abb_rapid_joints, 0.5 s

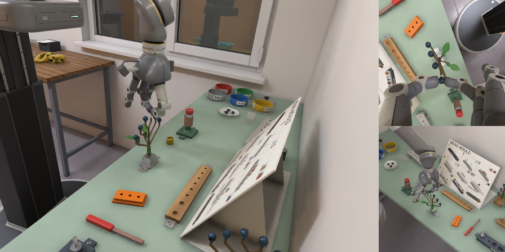R joints -32 53 -44 118 -104 -43 -10, 517 -41 178, 0 0 -100, -82 58 0, 9, tips 0 -18 157, 30 100 175, 0 15 160, -30 101 174. Torso joints 941. Camera 796 -663 494, -22 86 -46, 95 29 9
MoveAbsJ [-32.3,52.9,-43.5,118.3,-104.2,-43.2,-10.3], vmax, fine, tool0;
g_MoveTo 9.3;
Set_thumb [0.0,-17.9,157.1];
Set_index [30.3,99.8,174.7];
Set_middle [0.0,14.7,159.6];
Set_ring [-30.3,101.1,174.5];
Set_torso [940.7];

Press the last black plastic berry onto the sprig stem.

MoveAbsJ [-29.6,54.3,-43.0,115.4,-105.7,-48.4,-7.4], vmax, fine, tool0;
g_MoveTo 0.0;
Set_thumb [0.0,-15.4,155.9];
Set_index [30.3,99.4,174.9];
Set_middle [0.0,10.0,157.4];
Set_ring [-30.3,107.4,169.7];
